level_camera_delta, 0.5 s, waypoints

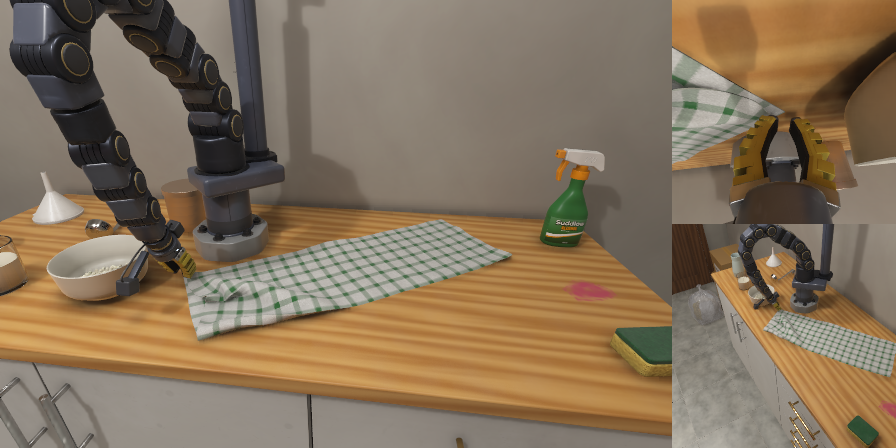R -301 366 566, 0 88 47, -95 -14 28, 15. Camera 1297, 0 43 90, 100 0 0

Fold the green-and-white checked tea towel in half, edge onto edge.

R525454471491520515512
